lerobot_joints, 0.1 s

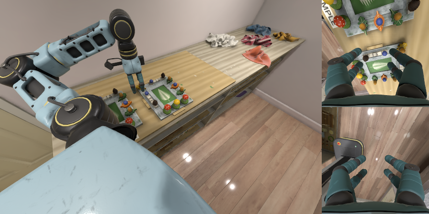R joints 101 105 -89 131 -84 100 -74, 308 -398 970, 0 0 -100, 19 -98 0, 40, tips 18 -28 131, 19 28 131, -19 28 131, -19 -28 131. L joints 94 109 -73 133 104 -105 -88, 283 399 1014, 1 0 -100, 42 91 0, 59, tips 18 38 131, 19 -38 131, -19 -38 131, -19 38 131. Torso joints 652. Base. Head 46 53. Camera 102 53 1343, 41 43 -80, 72 -69 0
{"right_j1.pos": 101.0, "right_j2.pos": 105.0, "right_j3.pos": -89.1, "right_j4.pos": 131.4, "right_j5.pos": -84.4, "right_j6.pos": 100.4, "right_j7.pos": -73.8, "right_grip.pos": 36, "right_thumb_x.pos": 18.3, "right_thumb_y.pos": -28.0, "right_thumb_z.pos": 131.0, "right_index_x.pos": 18.6, "right_index_y.pos": 28.1, "right_index_z.pos": 130.7, "right_middle_x.pos": -18.6, "right_middle_y.pos": 28.3, "right_middle_z.pos": 131.0, "right_ring_x.pos": -18.6, "right_ring_y.pos": -28.3, "right_ring_z.pos": 131.0, "left_j1.pos": 94.3, "left_j2.pos": 108.8, "left_j3.pos": -72.9, "left_j4.pos": 133.4, "left_j5.pos": 103.8, "left_j6.pos": -105.5, "left_j7.pos": -88.2, "left_grip.pos": 53, "left_thumb_x.pos": 18.4, "left_thumb_y.pos": 37.8, "left_thumb_z.pos": 131.2, "left_index_x.pos": 18.6, "left_index_y.pos": -37.5, "left_index_z.pos": 131.3, "left_middle_x.pos": -18.6, "left_middle_y.pos": -38.0, "left_middle_z.pos": 131.3, "left_ring_x.pos": -18.6, "left_ring_y.pos": 37.8, "left_ring_z.pos": 131.0, "t1.pos": 651.5, "forward.pos": 0.0, "left.pos": 0.0, "turn_left.pos": 0.0, "pan.pos": 46.0, "tilt.pos": 53.2}

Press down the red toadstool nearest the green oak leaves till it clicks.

{"right_j1.pos": 101.0, "right_j2.pos": 105.0, "right_j3.pos": -89.2, "right_j4.pos": 131.5, "right_j5.pos": -84.6, "right_j6.pos": 100.2, "right_j7.pos": -73.8, "right_grip.pos": 36, "right_thumb_x.pos": 18.3, "right_thumb_y.pos": -27.8, "right_thumb_z.pos": 131.1, "right_index_x.pos": 18.6, "right_index_y.pos": 28.2, "right_index_z.pos": 130.6, "right_middle_x.pos": -18.6, "right_middle_y.pos": 28.4, "right_middle_z.pos": 130.9, "right_ring_x.pos": -18.6, "right_ring_y.pos": -28.4, "right_ring_z.pos": 130.9, "left_j1.pos": 91.5, "left_j2.pos": 120.0, "left_j3.pos": -69.2, "left_j4.pos": 134.3, "left_j5.pos": 105.3, "left_j6.pos": -106.1, "left_j7.pos": -98.3, "left_grip.pos": 53, "left_thumb_x.pos": 18.4, "left_thumb_y.pos": 38.0, "left_thumb_z.pos": 131.2, "left_index_x.pos": 18.6, "left_index_y.pos": -37.9, "left_index_z.pos": 131.3, "left_middle_x.pos": -18.6, "left_middle_y.pos": -38.4, "left_middle_z.pos": 131.3, "left_ring_x.pos": -18.6, "left_ring_y.pos": 38.4, "left_ring_z.pos": 131.0, "t1.pos": 652.4, "forward.pos": 0.1, "left.pos": 0.0, "turn_left.pos": 0.0, "pan.pos": 46.0, "tilt.pos": 53.2}
